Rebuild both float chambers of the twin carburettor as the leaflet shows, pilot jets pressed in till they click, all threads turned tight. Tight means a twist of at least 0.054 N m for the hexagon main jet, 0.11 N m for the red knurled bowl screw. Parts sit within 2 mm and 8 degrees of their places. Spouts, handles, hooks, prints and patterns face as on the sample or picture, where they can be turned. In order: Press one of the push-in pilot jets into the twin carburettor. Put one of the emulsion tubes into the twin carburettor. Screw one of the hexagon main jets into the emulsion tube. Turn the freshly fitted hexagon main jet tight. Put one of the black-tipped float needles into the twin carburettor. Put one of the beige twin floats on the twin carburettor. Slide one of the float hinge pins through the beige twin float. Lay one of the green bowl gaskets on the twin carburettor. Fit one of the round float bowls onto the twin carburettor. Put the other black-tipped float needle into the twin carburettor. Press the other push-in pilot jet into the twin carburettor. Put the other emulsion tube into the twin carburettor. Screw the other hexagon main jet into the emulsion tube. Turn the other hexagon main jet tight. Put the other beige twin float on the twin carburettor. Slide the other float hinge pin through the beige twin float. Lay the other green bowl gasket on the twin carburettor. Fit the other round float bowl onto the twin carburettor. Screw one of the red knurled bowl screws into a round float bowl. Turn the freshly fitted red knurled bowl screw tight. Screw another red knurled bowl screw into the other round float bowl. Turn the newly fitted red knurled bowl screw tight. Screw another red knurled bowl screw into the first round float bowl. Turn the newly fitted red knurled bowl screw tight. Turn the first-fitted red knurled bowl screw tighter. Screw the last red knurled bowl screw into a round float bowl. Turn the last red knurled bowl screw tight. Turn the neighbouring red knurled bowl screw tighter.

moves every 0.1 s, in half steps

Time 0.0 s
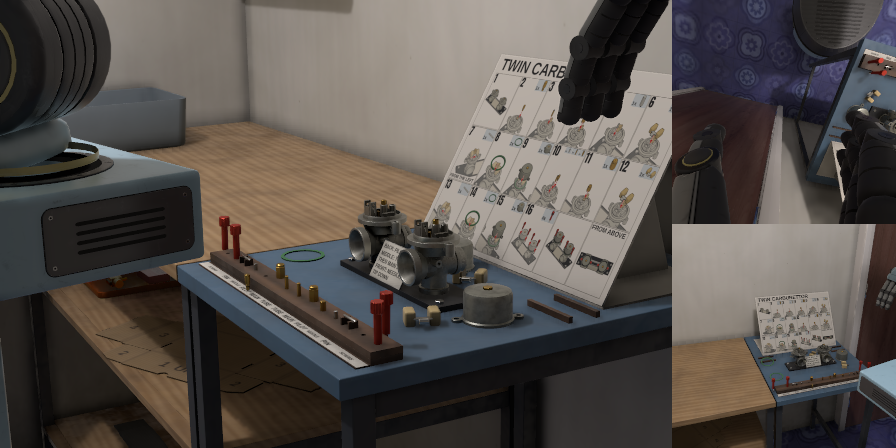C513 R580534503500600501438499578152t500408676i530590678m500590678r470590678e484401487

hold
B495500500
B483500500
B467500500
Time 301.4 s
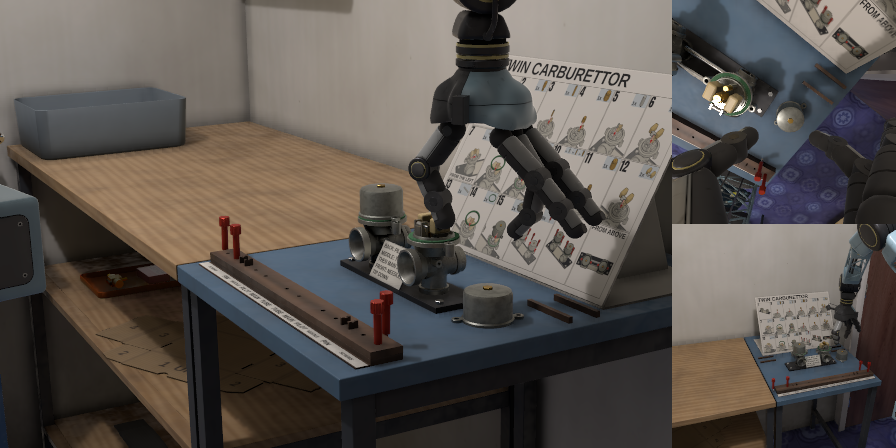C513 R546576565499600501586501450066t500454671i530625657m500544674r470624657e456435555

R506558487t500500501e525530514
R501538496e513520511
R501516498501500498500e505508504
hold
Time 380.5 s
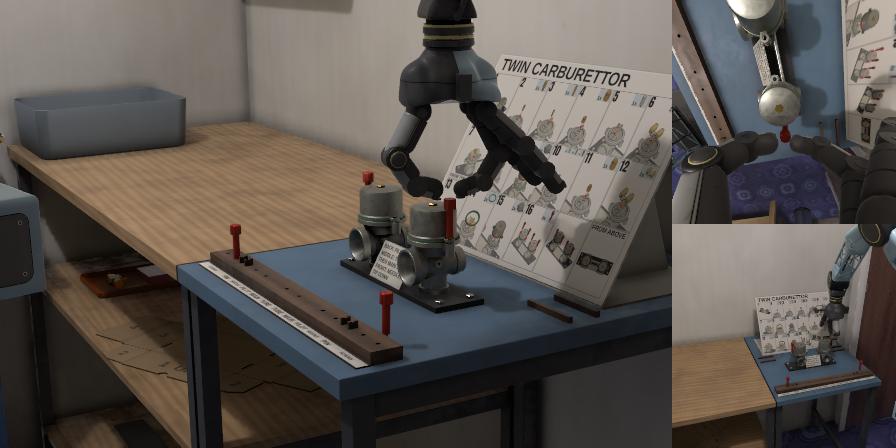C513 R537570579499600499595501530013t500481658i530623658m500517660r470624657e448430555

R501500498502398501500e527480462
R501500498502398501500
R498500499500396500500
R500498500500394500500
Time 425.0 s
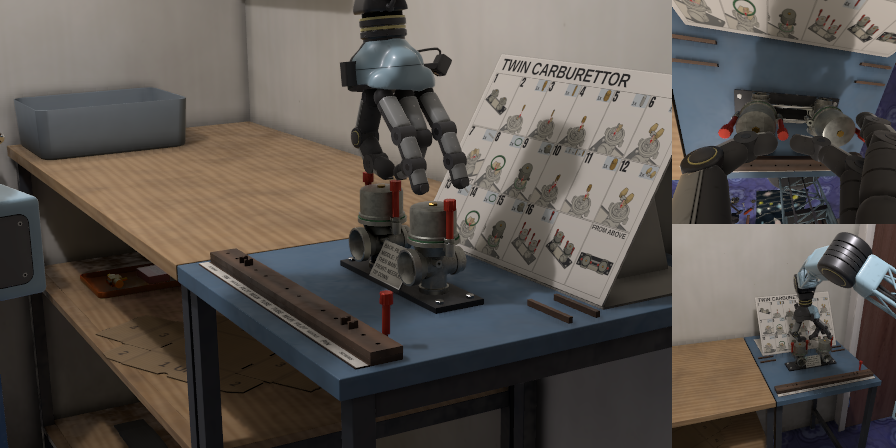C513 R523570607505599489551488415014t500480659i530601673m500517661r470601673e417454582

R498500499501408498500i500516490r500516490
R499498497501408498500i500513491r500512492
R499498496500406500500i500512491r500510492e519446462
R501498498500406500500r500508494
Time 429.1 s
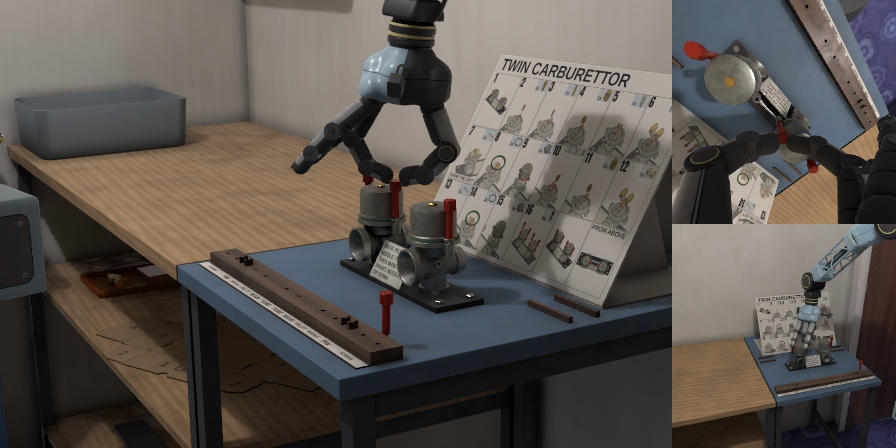C513 R522571608487599503404486525007t500483658i530620661m500513661r470622660e466429542

R499500496500612500500t500505497i500496503m500491495r500497502
R499500496500610500500t500506497i500496503r500494504e451484520
R497500495500608500500i500496503m500489494r500494504
R497500497500606500500
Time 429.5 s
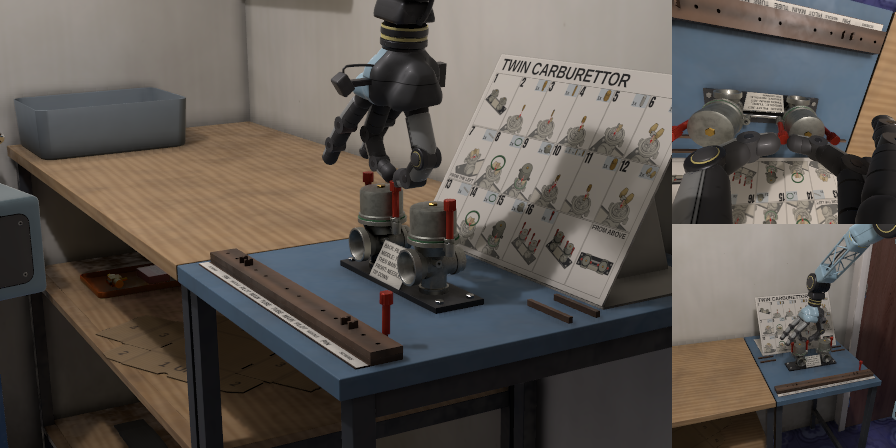C513 R522571608494599512457487589007t500483658i530615665m500513661r470615664e457426545

R497500497500602500500t500507496i500497502m500488493r500497503
R497500497500598500500m500487492r500497502e443500534
R497500497500596500500t500507496i500498502m500486492r500497502
R497500497500596500500t500508496i500498502m500485491r500497502
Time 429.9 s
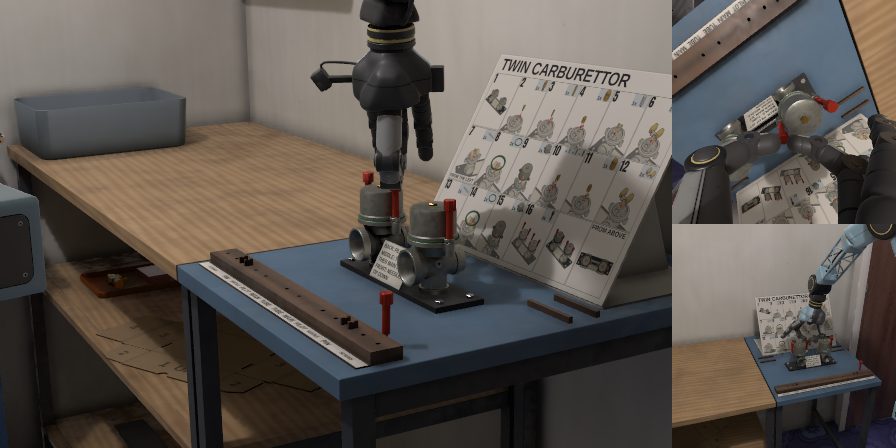C513 R522571608502599513524487596007t500484658i530612667m500514661r470611667e446426551

R497500497500594500500
R497500497498592499500t500508495i500499500m500483490r500498502e438522549
R496502499497590501500
R496500499499592502500t500509494i500499500m500481488r500497502e439534554
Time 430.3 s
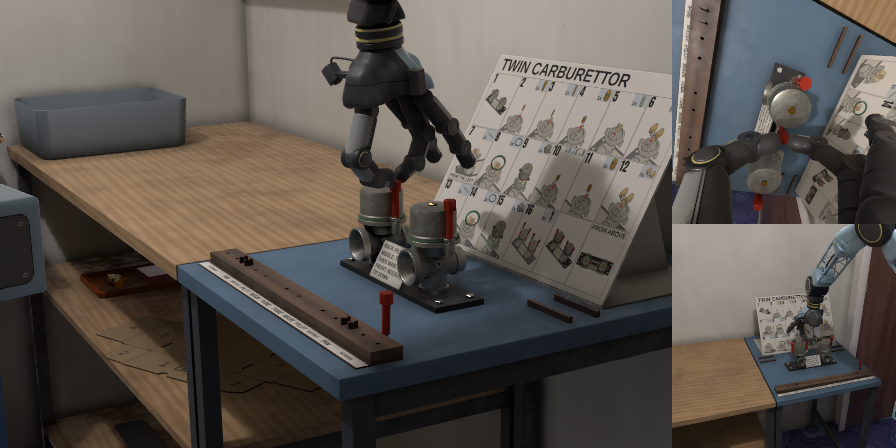C513 R523571607509599509572487568007t500484658i530610668m500514661r470610668e435430560

R496500499500592500500i500497502r500498501
R498500499498590499500
R498500499498590499500t500510494i500496502m500479487r500498501
R498500499500592500500e452552552
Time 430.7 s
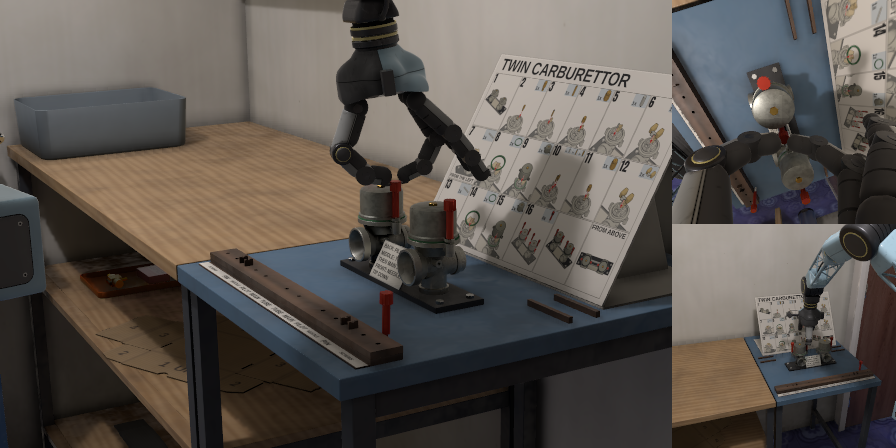C513 R523571607512599501599488505006t500484658i530607670m500514661r470607670e425438570

R498502499500592500500t500511493i500497502m500478486r500497502
R498502499498590499500
R498502499497590501500t500512492i500497502m500477484r500497502
R498502499498592499500e479558538
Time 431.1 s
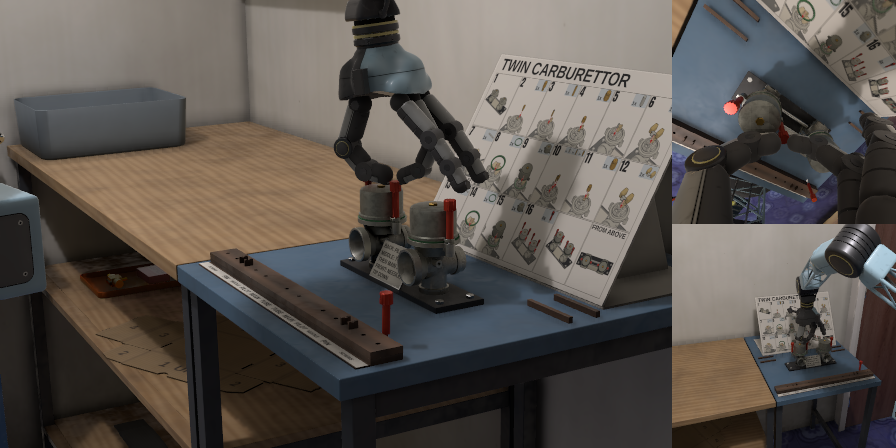C513 R523571607510599493583488445006t500484658i530604672m500514661r470604672e418448579

R498502499500594500500t500513492i500497501m500475483r500498501
R498500499500594500500e492556531
R498502499499594502500t500513491i500498501m500474482r500498501
R498502499497594501500
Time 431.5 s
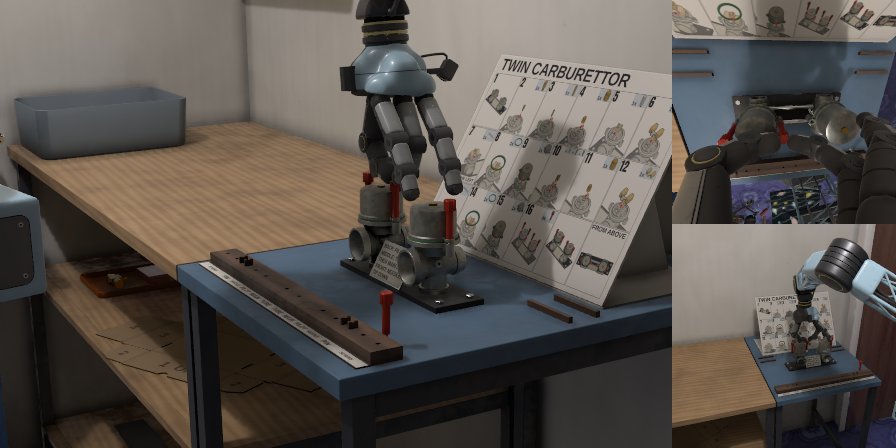C513 R523571607505599489540488409006t500484658i530601673m500514661r470602673e417459585

R499502497500596500500t500514490i500497501m500473480r500497501e508544521
R499502497500598500500
R499502497500586500500t500516490i500497502m500472479r500497501
R498502499499552502500r500497501
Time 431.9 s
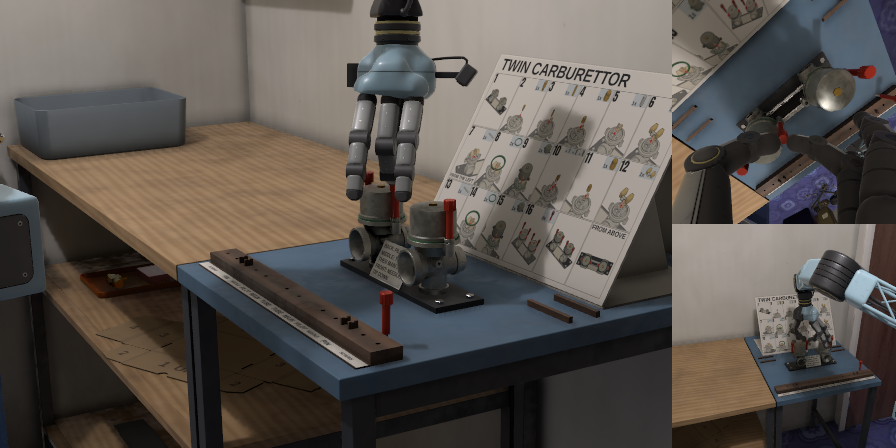C513 R523571607496599488469487406006t500484658i530598674m500513661r470599674e419466588

hold
R498502499i500497501m500471478r500497501
hold
Rt500515491m500474481r500499501
R498500499t500507496i500501500m500487492
R498500499498494499500t500499500i500502500m500499500r500501500
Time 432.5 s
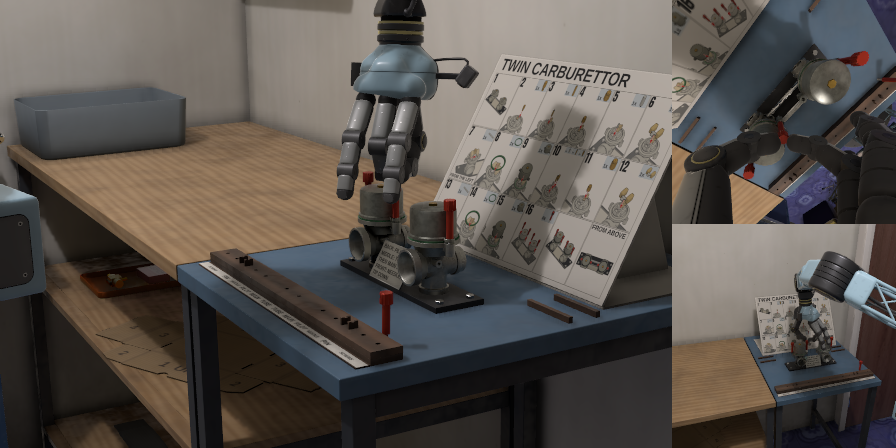C513 R523571607494599489461487409006t500484658i530595676m500513661r470596676e419467588

R498496499498466499500m500501500e492494499
R498492499500432500500t500499500
R498488499500410500500t500498500m500502500
R498492499500404500500t500497500m500503500e485458481
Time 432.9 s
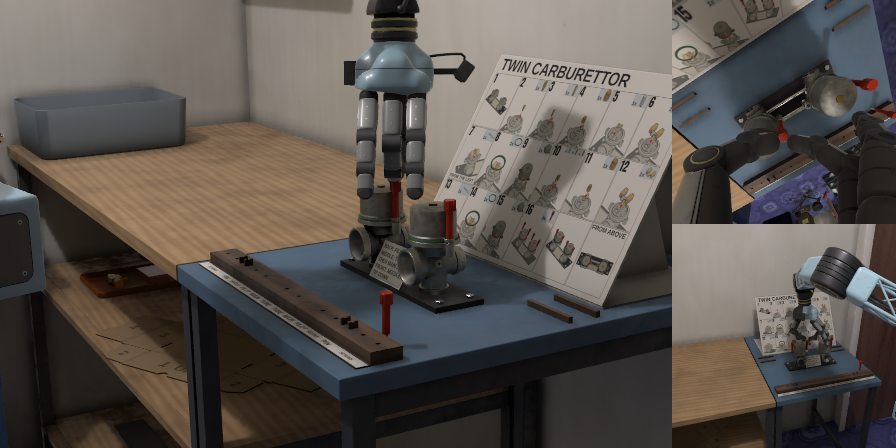C513 R523570607499599487498487401008t500483658i530597676m500514661r470596676e418462586

R497496501500402500500t500497500i500513492m500504499r500514492e487460481
R498500499500402500500i500520487m500503499r500517491
R499498497501406498500i500520487r500516490
R499500497501408498500i500515489r500515489e502448469
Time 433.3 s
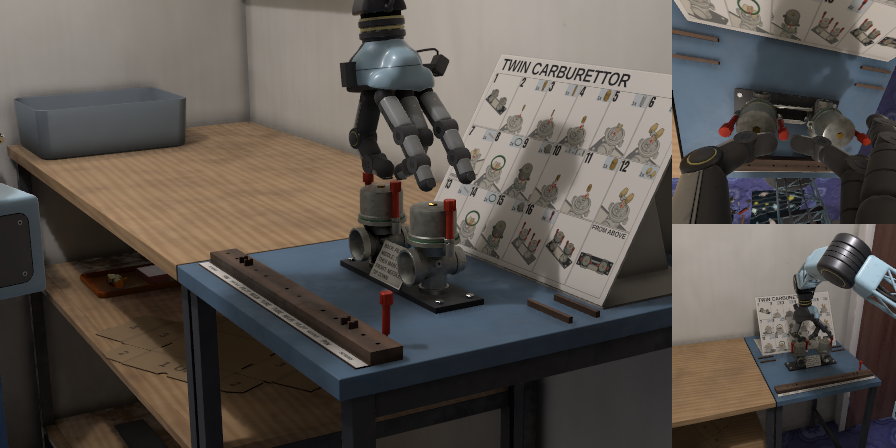C513 R523570607507599490560488421014t500480658i530614665m500518660r470611667e416453582

R498500499500408500500i500510492r500512490
R499500497500406500500r500510492e516448463
R501498498500406500500i500504497m500499500
R499498497500408500500t500501500
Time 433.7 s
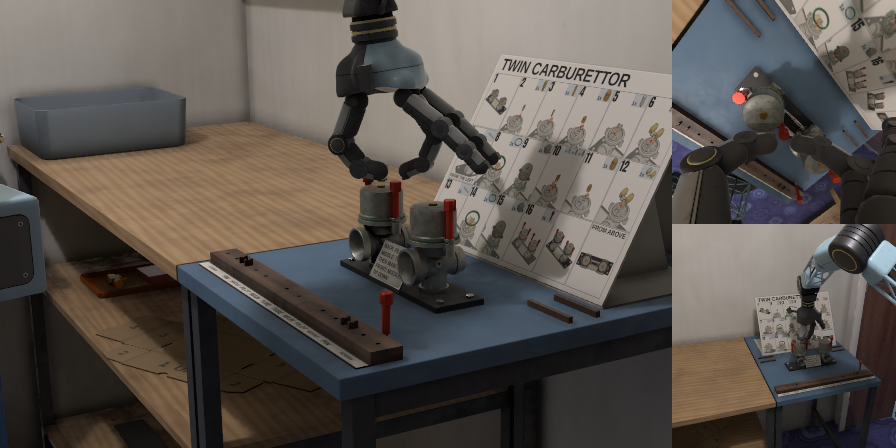C513 R522570607511599495593488466015t500480658i530623658m500518660r470623658e420443574

R500498500502410501500
R501500496502412501500e543452453
R501498496503412499500
R501500498500412500500
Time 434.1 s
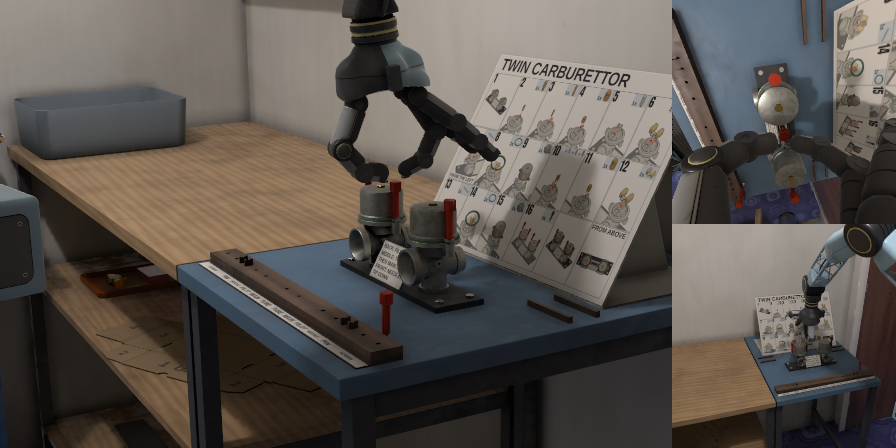C513 R522570607511599505593488535013t500481658i530625657m500517660r470624657e428433565

R501498498500410500500
R503500499500408500500e557472453
R503498499502408501500
R503500499502406501500
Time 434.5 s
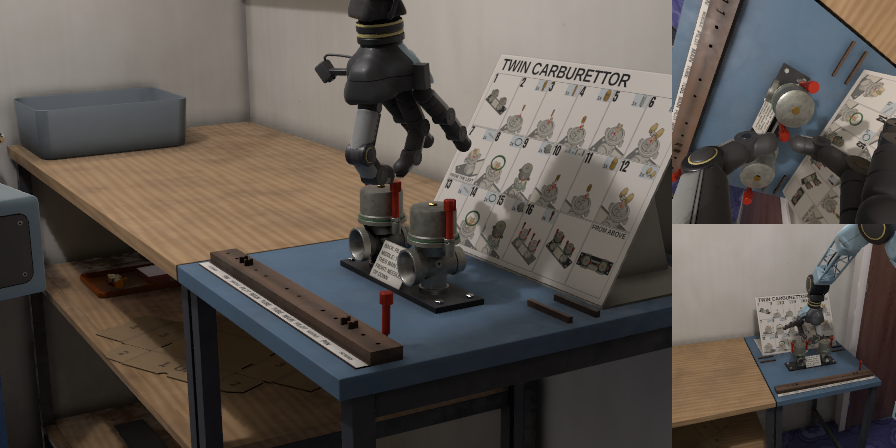C513 R522570607507599511554488583013t500481658i530625657m500517660r470624657e439427555

R503498499502404501500e558488458
R501500498500404500500
R500500500500402500500
R503500499500400500500
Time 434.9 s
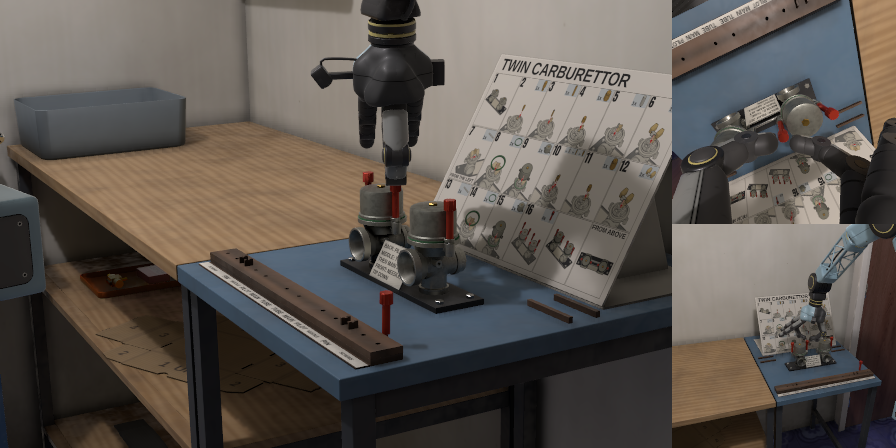C513 R522569607499599513490487599013t500481658i530625657m500517660r470624657e450425548

R505500497499398502500
R502500501499398502500e549512480
R501500503500396500500
R499500502500394500500
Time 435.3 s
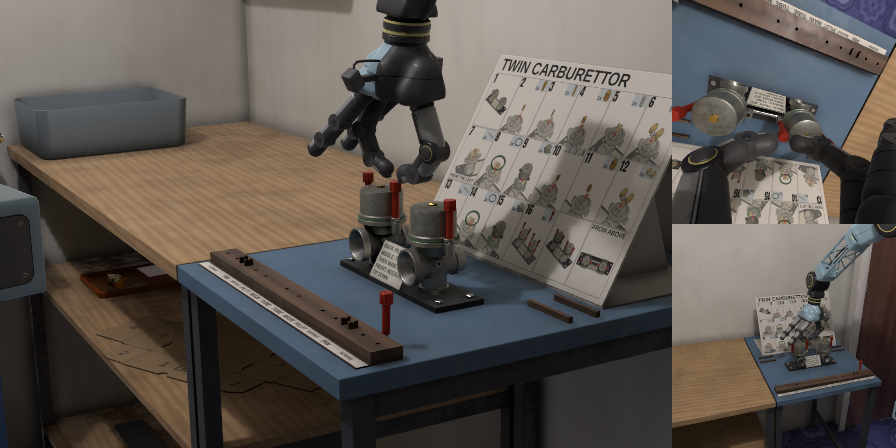C513 R522569607490599509428487568013t500481658i530625657m500517660r470624657e460427543

R502500501500392500500
R500502500499390502500e536518493
R499500502499388502500
R499504502500386500500
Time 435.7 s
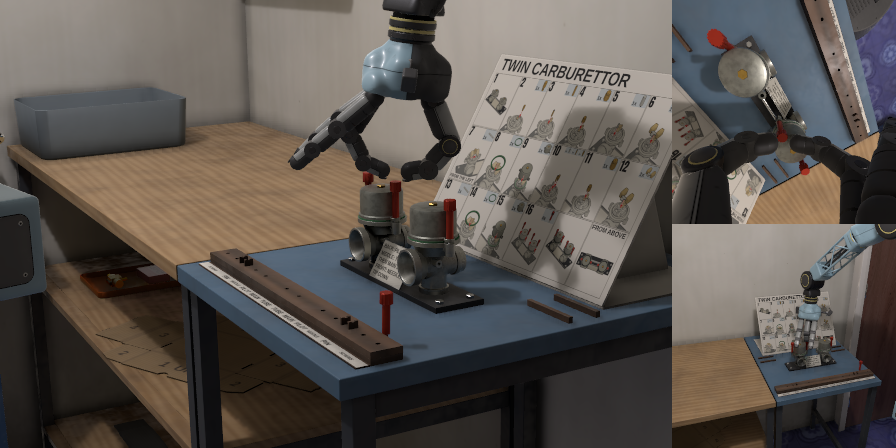C513 R522569607486599500401486498013t500481658i530625657m500517660r470624657e468430541

R499512502500386500500
R499512502500414500500e516514501
R499506502500458500500
R498500499500490500500
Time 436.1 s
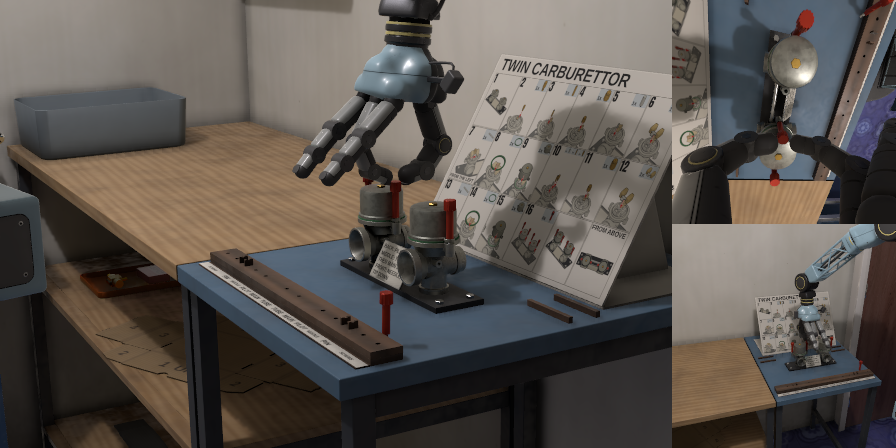C513 R522571608488599493419486443013t500481658i530625657m500517660r470624657e472433540

hold
hold
R500500500500504500500t500502500m500497500
R500500500500508500500t500505500m500495500
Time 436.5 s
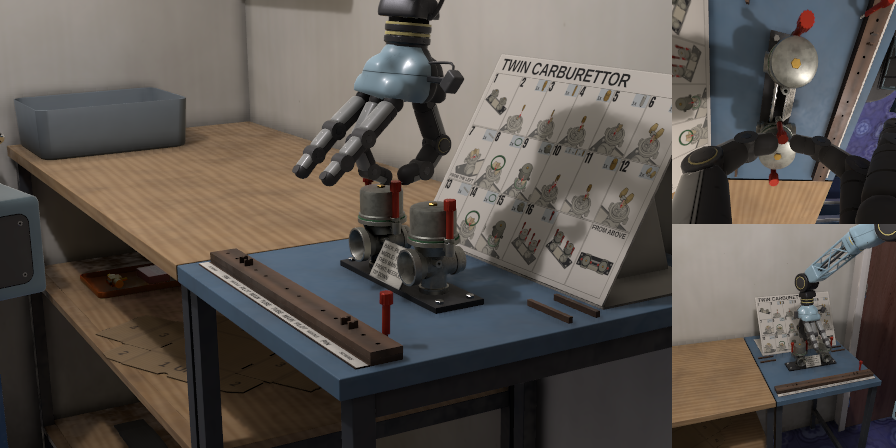C513 R522571608488599493419486444012t500481658i530625657m500517660r470624657e472433540

R500500500500520500500m500495500
R500500500500538500500t500499500m500494500
R499502497500570500500t500500499m500498499
R499502497500598500500t500507495i500498502m500489493r500497503e479490508
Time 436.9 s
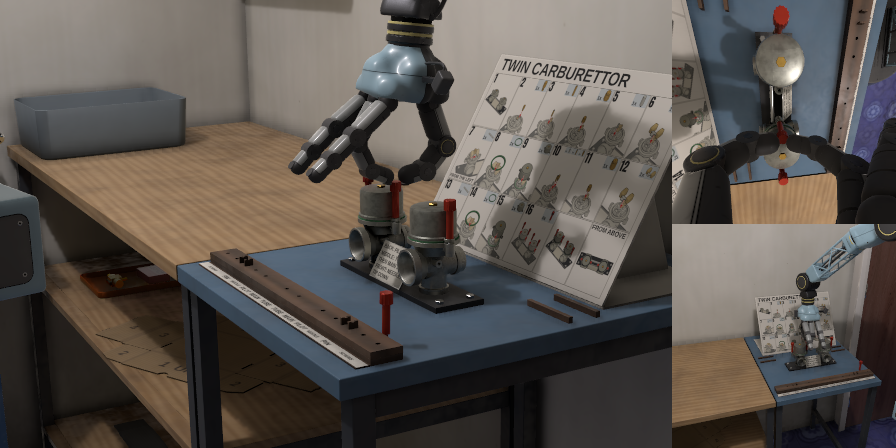C513 R522571608487599495410486460007t500482659i530625657m500513661r470624657e471432540

R501502498500612500500t500514492i500494505m500480487r500493506
R501500496500614500500t500518489i500491508m500474481r500493506
R499500496500612500500i500492507r500492506e465484512
R499502496500612500500t500518489i500492506m500473481r500492506
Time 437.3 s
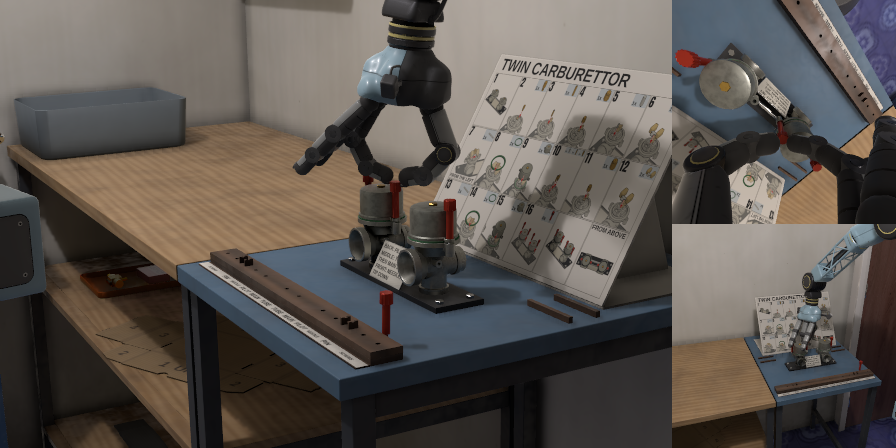C513 R522571608487599506410486542007t500483658i530617664m500513661r470617663e465429542

R499502496500610500500i500492506r500492506
R497500495500610500500r500492505e451486520
R497502495500606500500i500498501m500472480r500492505
R497502497500604500500r500492505
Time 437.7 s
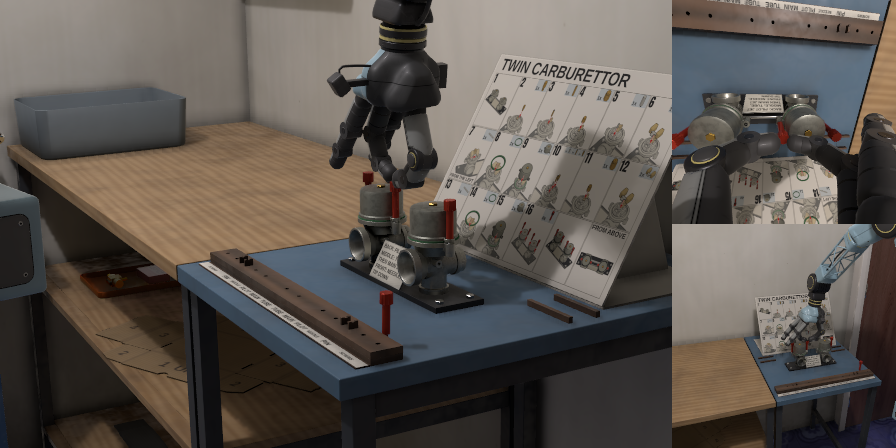C513 R522571608495599512464486592007t500483658i530608670m500514661r470607670e456426546

R497502497500600500500r500492505e446498531
R497502497499598502500i500497502r500493504
R497502497499596502500i500495503
R497502497500594500500e437512545
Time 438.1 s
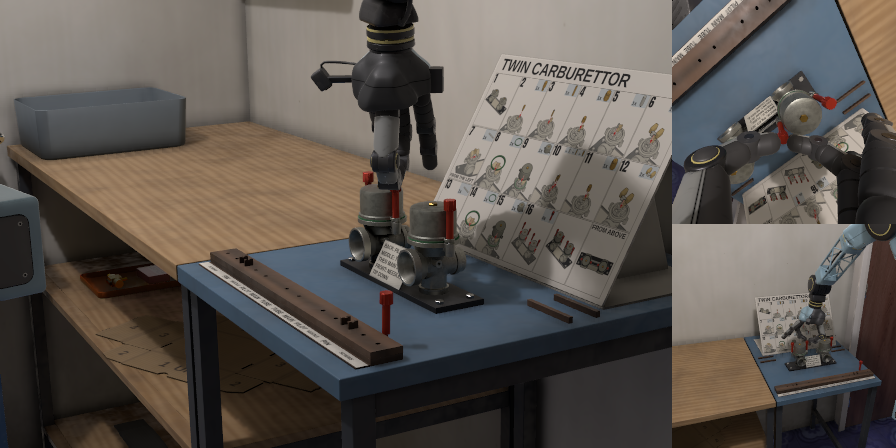C513 R523571608503599513531487594007t500484658i530606672m500514661r470599675e445427552

R497502497498592499500
R496502499498592499500i500498501r500498501
R496502499499592502500
R496502499500592500500
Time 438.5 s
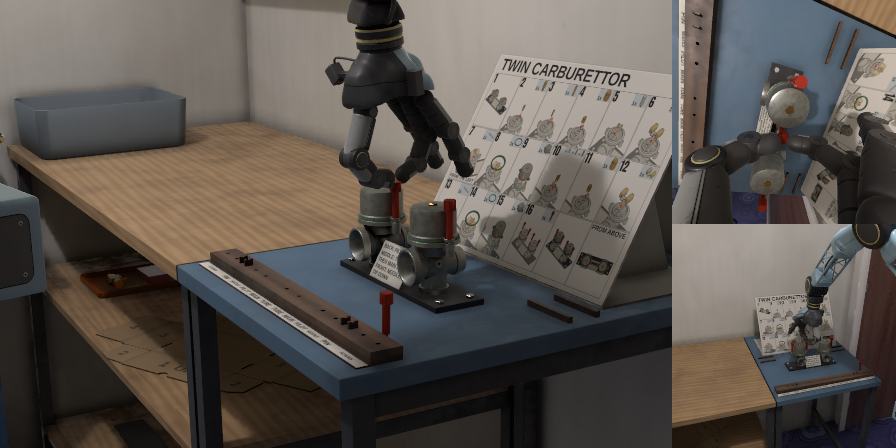C513 R523571607510599508581487557007t500484658i530602673m500514661r470598675e434431561

R496502499498590499500i500498501e439542554
R496502499498590499500
R496502499499592502500
R496502499499592502500e457554549
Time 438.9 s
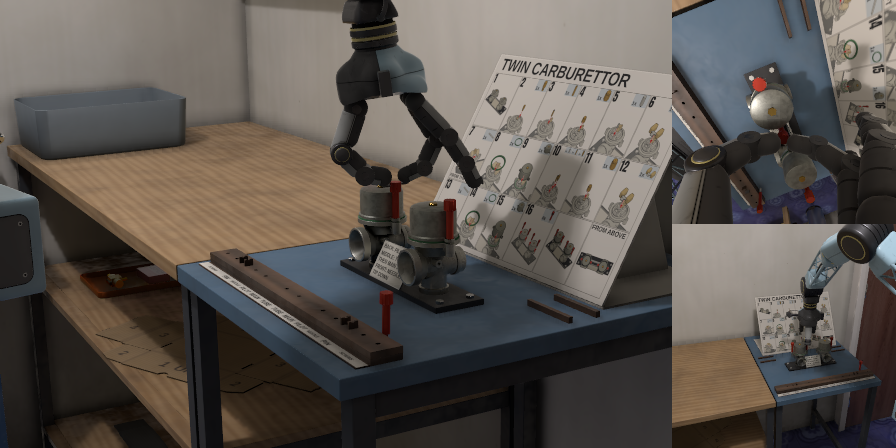C513 R523571607512599501599488507007t500484659i530601674m500514661r470597676e423439571

R496502499498592499500
R496502501498590499500
R498502499500592500500i500498501m500471479
R498502499500592500500e484558537
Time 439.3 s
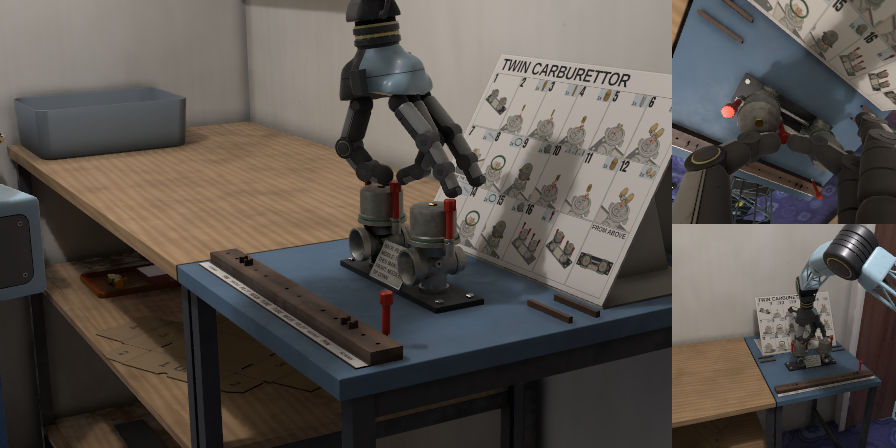C513 R523571607510599493579488440007t500484659i530600674m500514661r470597676e417450579

R498502499498594499500
R498502499499594502500
R498502499499596502500e504552527
R498502499500596500500
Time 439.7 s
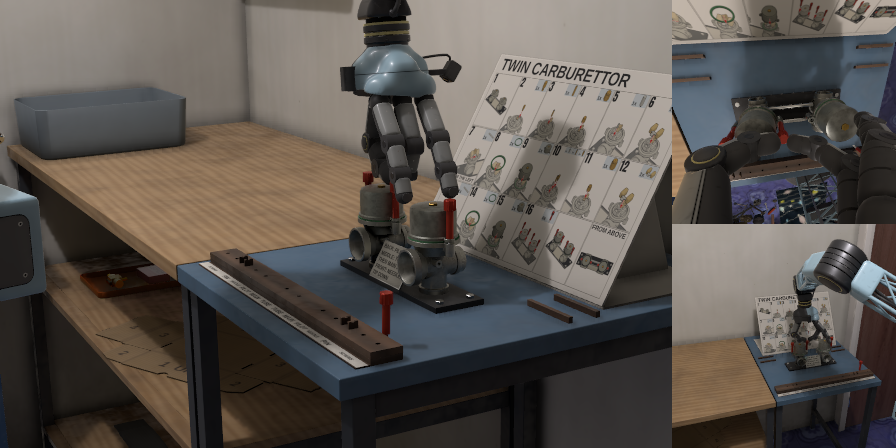C513 R523571607502599488527488404007t500484659i530599675m500514661r470597676e417460585

R498502499498596499500
R498502499500598500500e510538516
R500502500499576502500
R498502499500540500500
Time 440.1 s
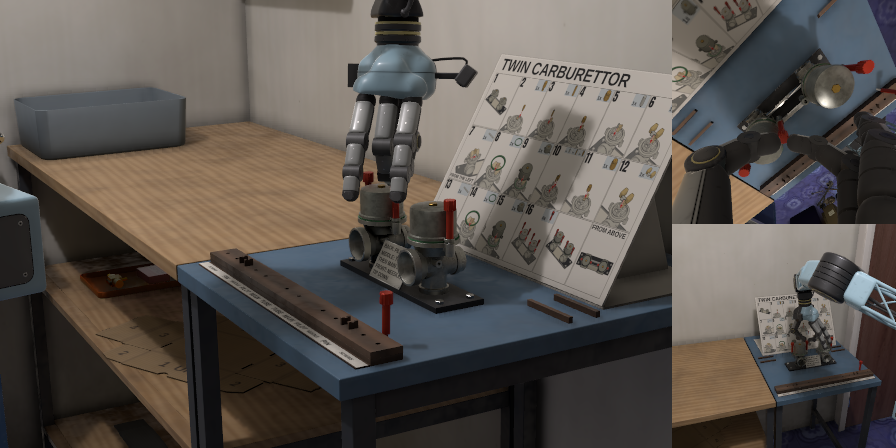C513 R523571607495599488466487407007t500484659i530599675m500514661r470597676e418467588

hold
hold
Rt500516489i500499500m500472480
Rt500508495m500485491
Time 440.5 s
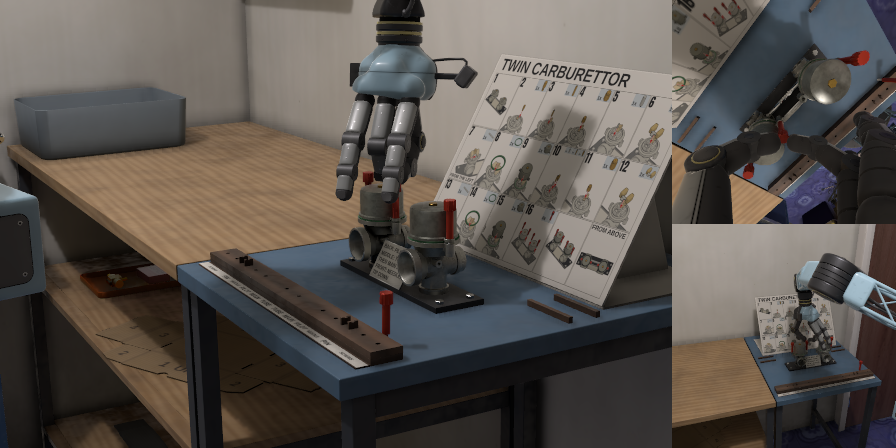C513 R523571607495599488461487409007t500484659i530598675m500514661r470597676e419468589

R501498498t500499500i500501500m500499500
R501494498i500501500m500501500
R500488500500498500500t500499500
R497484501500486500500t500499500m500502500
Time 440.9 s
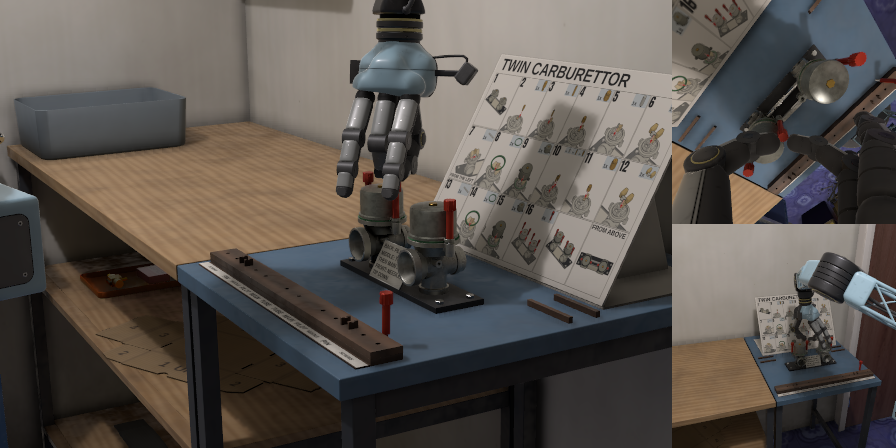C513 R523570607494599488462487409008t500483659i530599675m500514661r470597676e418467588

R497484503500470500500t500498500i500503498m500503500r500503498
R495486509502442501500t500496499i500513492m500504499r500515491e489476490
R492488512503418499500t500497499i500515491r500520487e483466486
R489492513503404499500i500515490r500518488e483458482
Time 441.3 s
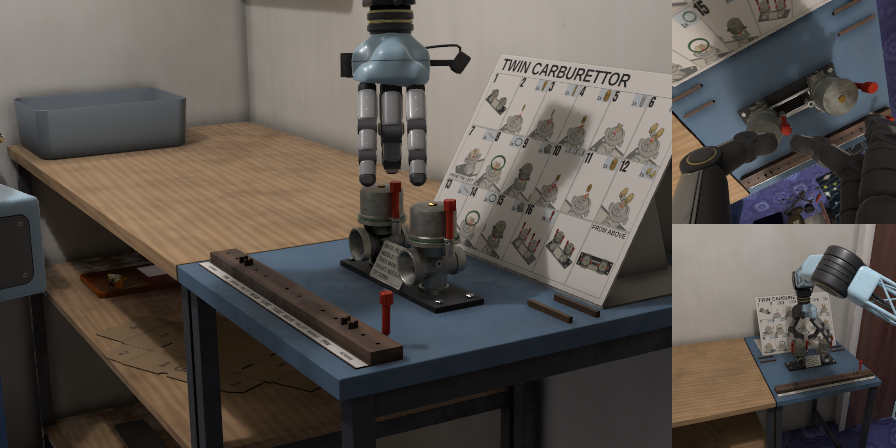C513 R522568609500599488505488401015t500480658i530612667m500518660r470612667e416462586

R491492514504402499500i500511492r500514490e488452477
R494494513504404501500t500501500r500509493e495452475
R492496512504404501500i500505496e502452473
R492496512504404501500i500505496r500502498e507450471
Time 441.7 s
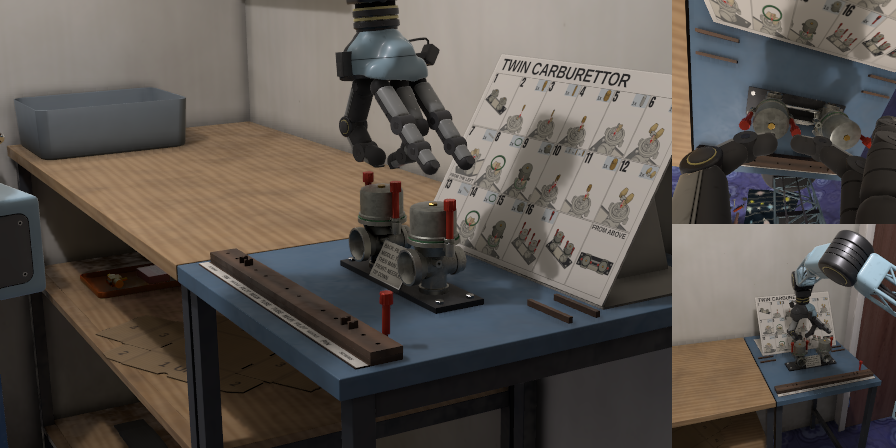C513 R520567612505600493566491426015t500480658i530620661m500518660r470622660e415453581

R492496512502404501500i500505496r500503497
R494496511501404503500i500504496r500504496
R494498513501404503500
R494498513501404503500r500504496e530460466
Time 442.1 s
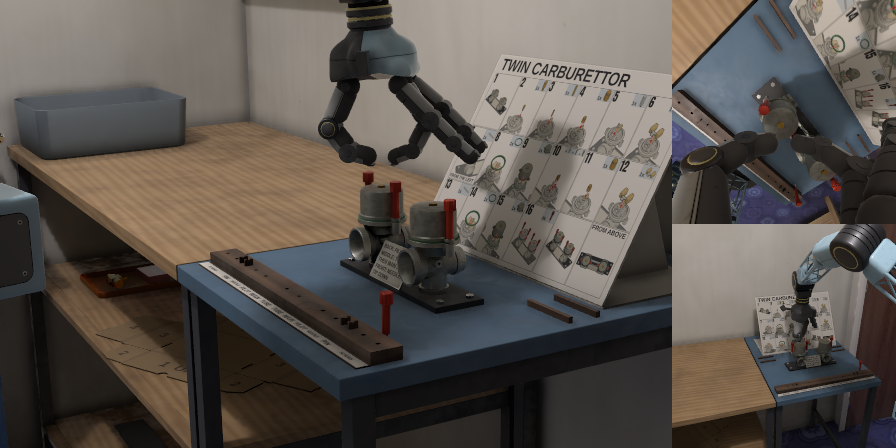C513 R519566615507600498598493483014t500480658i530624658m500518660r470622660e420443575

R492498512501404503500m500499500r500503497e531464468
R492498512501402503500e536468467
R494498513499400504500
R496500513499400504500
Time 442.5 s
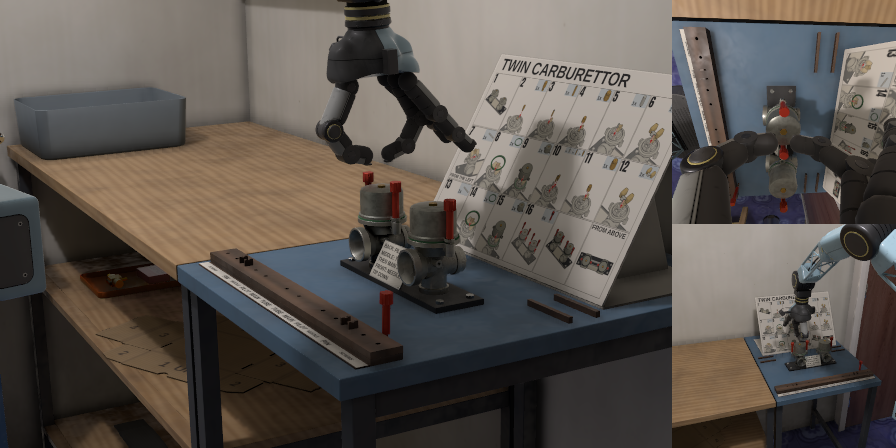C513 R517566617504600502587496550014t500480658i530624657m500517660r470621660e426436568

R493500515499400502500r500503497
R493500515499398502500e540484475
R493502515497396501500e538490481
R493504517497396501500r500503497e537494483
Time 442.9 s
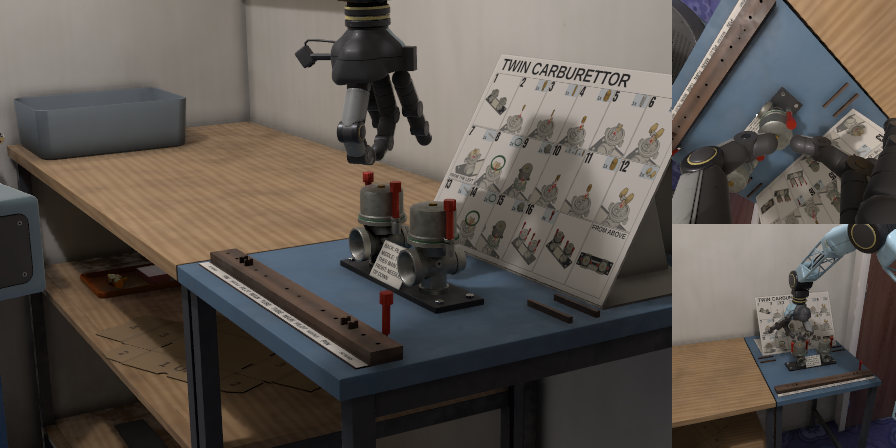C513 R515567621501600503533497595014t500480658i530624657m500517660r470620661e435433563

R493504515497396501500
R494504513497396501500r500503497
R493506515496402499500r500503497
R494510513496414499500r500503497
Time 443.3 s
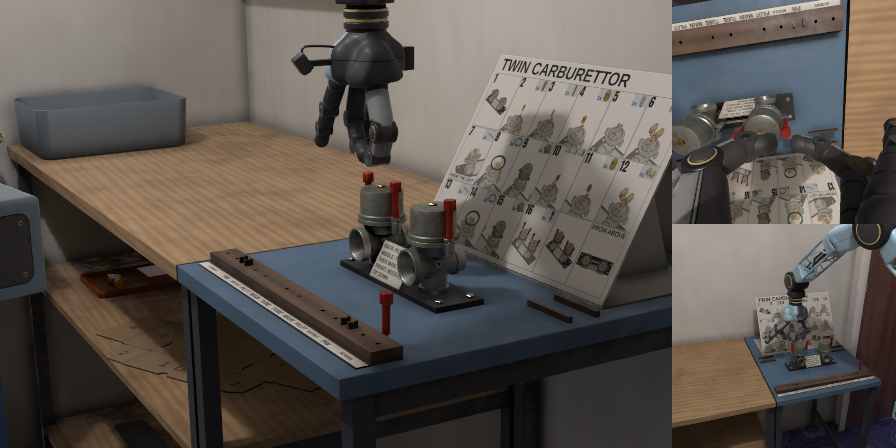C513 R514567623499600501471499596014t500480658i530624657m500517660r470618663e442432560

R495510509498438499500r500503497e516504497
R496510505500462500500e508504501
R499506502500484500500
hold
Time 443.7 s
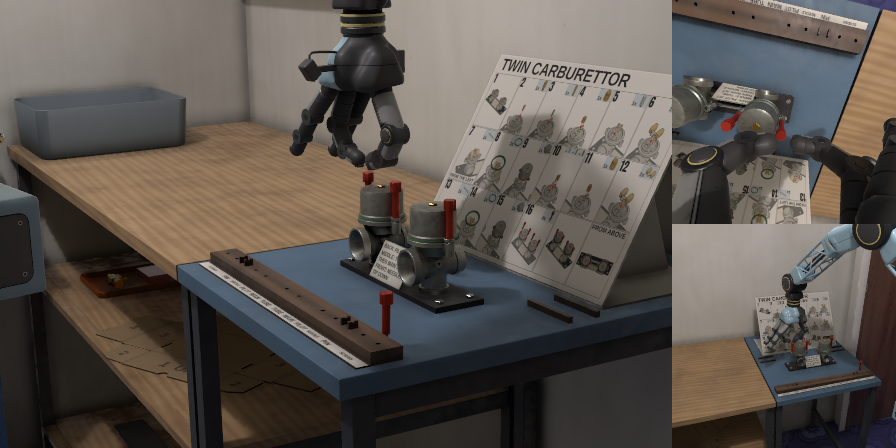C513 R513569625499600500442500582014t500480658i530624657m500517660r470616665e444433559

Rr500506495
hold
hold
R501506498r500505496
R503514499r500505496
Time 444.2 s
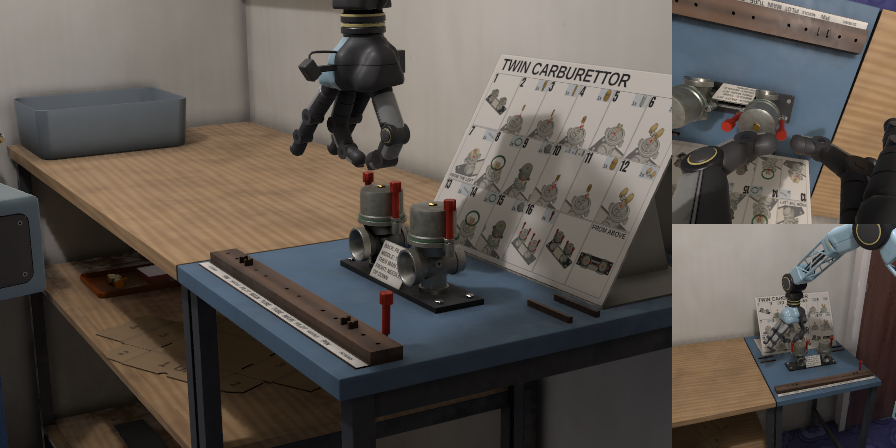C513 R513569625499600500443500582014t500480658i530624657m500517660r470619662e445433559

R501516498r500505496
R501508498r500504496
hold
Rr500503497
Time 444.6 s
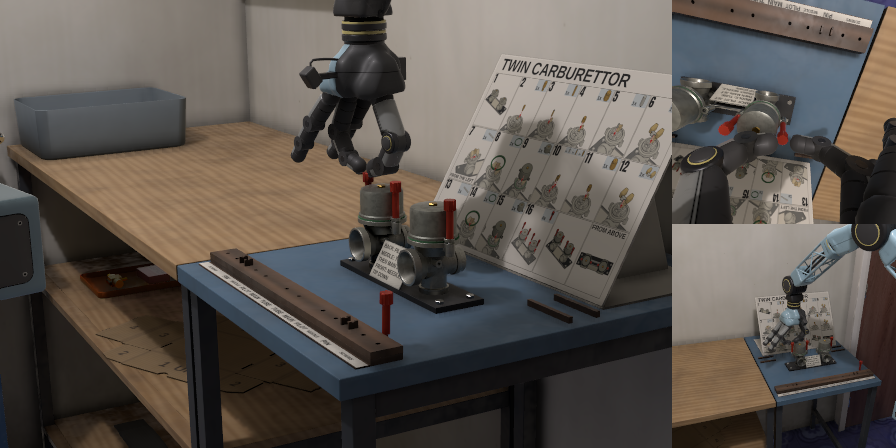C513 R514571624499600500443500582014t500480658i530624657m500517660r470622660e445434560

hold
Rt500502500m500497500r500503497
R500500500500502500500t500505500m500495500r500503497
R500500500500510500500m500495500
R500500500500522500500t500501500m500495500
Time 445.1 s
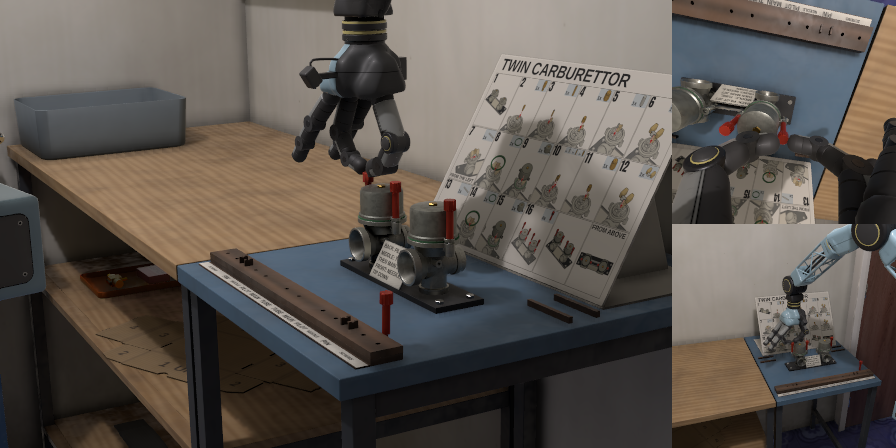C513 R514571624499600500444500583008t500482658i530624657m500514660r470621660e445434560

R499500502500540500500m500498498
R500502500500568500500t500507495i500496504m500488492r500501499
R500502500500592500500t500514491i500493506m500479486r500498502e465512524
R499500497500602500500t500518488i500493506m500475482r500494505
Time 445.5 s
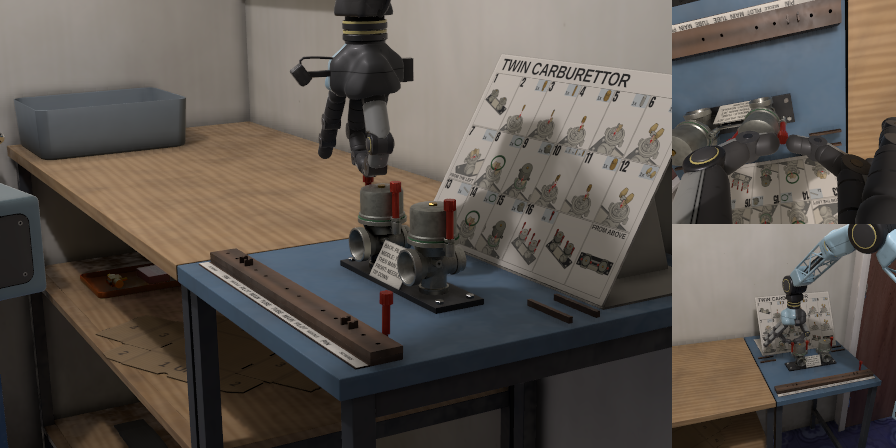C513 R514571624499600500485500599007t500482658i530622660m500513660r470619662e441435563

R498500499500604500500t500517489i500492506r500492506
R498500499500604500500t500518488i500492506m500473482r500492506e461518529
R496500499500604500500i500492506r500494504
R496500499500602500500i500492505r500494504
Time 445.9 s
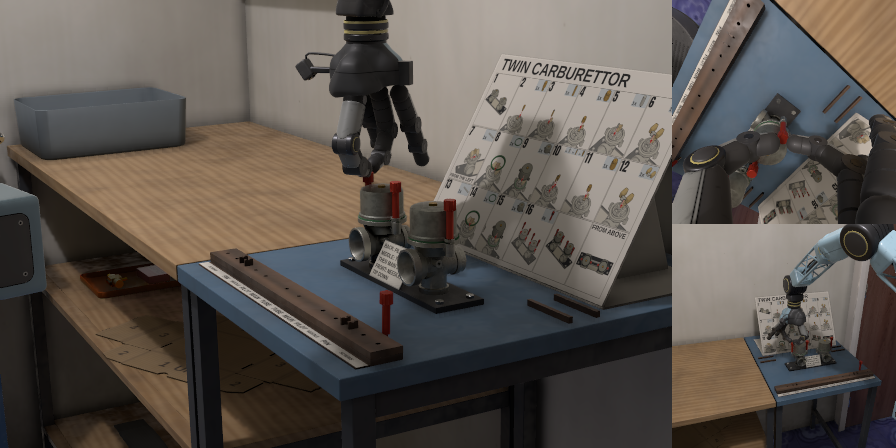C513 R514571624499600500554500584007t500483658i530612667m500513660r470611668e434439569

R496500499500602500500i500492505r500495503e462524528
R496500499500600500500i500492505r500495503
R496500499500600500500i500492505r500496503
R496500499500600500500i500494503r500495502e466526527
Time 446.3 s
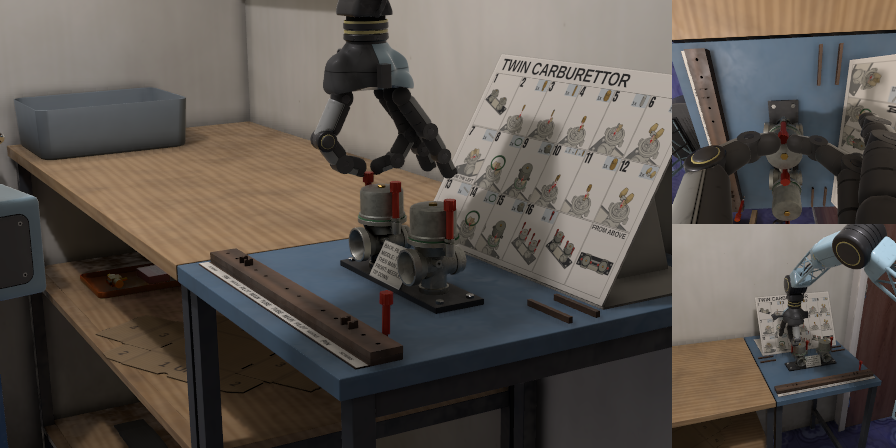C513 R515571624499600500593500538007t500484659i530604672m500514660r470606671e427443573

R496502499499600502500r500498501
R496502499497600501500
R496502499499598502500i500497501r500497501e467532525
R496502499498598499500
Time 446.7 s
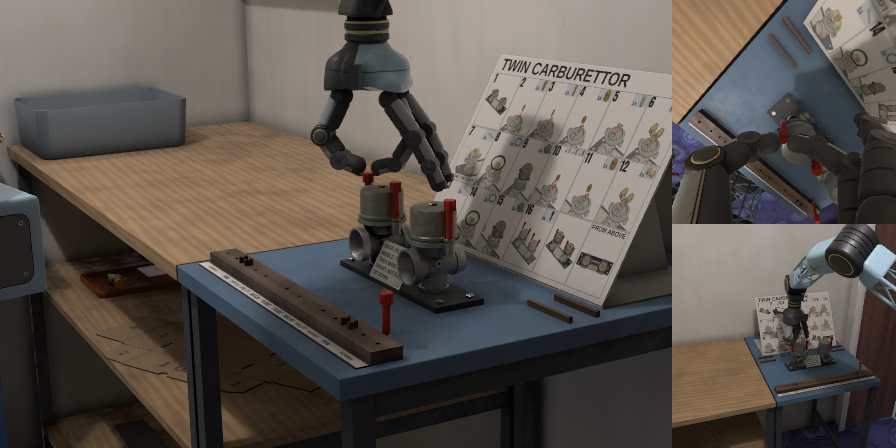C513 R515571624499600500592501461006t500484659i530598675m500514660r470602673e422449578

R496502501500598500500i500496501
R496502501500596500500r500496502
R496502499500596500500e474532521
R496502501497596501500
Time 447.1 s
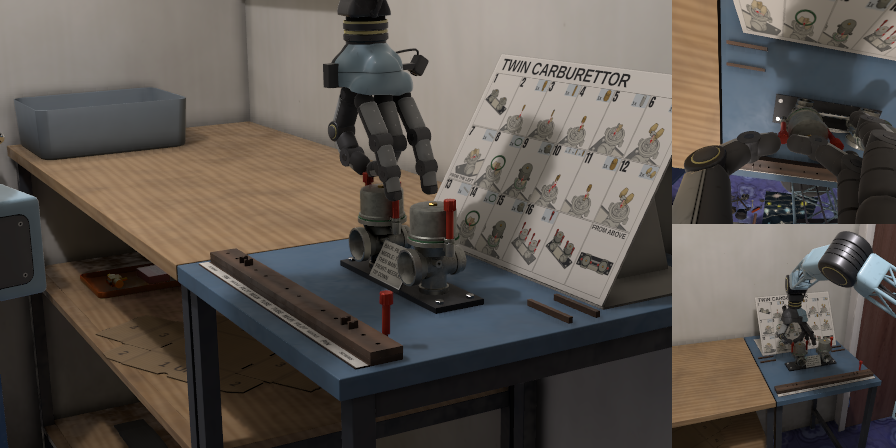C513 R515571623499600501548501412006t500484659i530594676m500513660r470597676e416455582

R497502501499596502500e476536522
R498502499500596500500
R498502499500594500500
R498502499500570500500e486526512
